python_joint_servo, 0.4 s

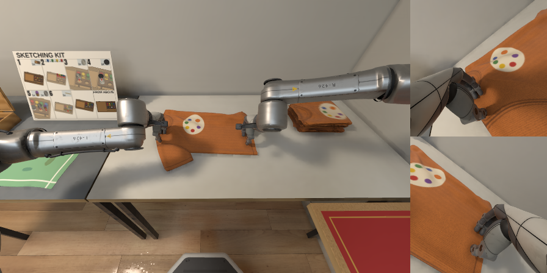R joints 87 62 -92 115 -128 64 -92, 588 -174 17, 1 0 -100, 100 -4 1, 31, tips 15 27 134, 25 74 135, 6 74 135, -11 74 131. L joints 57 61 -70 128 35 -77 82, 603 188 18, 1 0 -100, -100 4 -1, 31, tips 15 -27 134, 25 -74 135, 7 -74 136, -11 -75 132. Torso joints 581. Base. Head 0 46. Camera 135 0 501, 69 0 -72, 0 -100 0
right.servo_j([1.518, 1.078, -1.600, 2.011, -2.236, 1.120, -1.612])
right.gripper.move(0.031)
right.move_thumb(0.015, 0.027, 0.134)
right.move_index(0.025, 0.074, 0.135)
right.move_middle(0.006, 0.074, 0.135)
right.move_ring(-0.011, 0.074, 0.131)
left.servo_j([0.991, 1.071, -1.215, 2.240, 0.611, -1.341, 1.440])
left.gripper.move(0.031)
left.move_thumb(0.015, -0.027, 0.134)
left.move_index(0.025, -0.074, 0.135)
left.move_middle(0.007, -0.074, 0.136)
left.move_ring(-0.011, -0.075, 0.132)
torso.move(0.581)
base.move(0.000, 0.000, 0.000)
head.move(0.001, 0.805)

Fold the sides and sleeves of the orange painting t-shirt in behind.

right.servo_j([1.513, 1.074, -1.602, 2.008, -2.242, 1.118, -1.610])
right.move_thumb(0.015, 0.027, 0.135)
right.move_middle(0.006, 0.075, 0.135)
right.move_ring(-0.011, 0.075, 0.131)
left.servo_j([0.988, 1.066, -1.217, 2.236, 0.607, -1.339, 1.440])
left.move_thumb(0.014, -0.027, 0.134)
left.move_index(0.024, -0.075, 0.135)
left.move_middle(0.007, -0.075, 0.136)
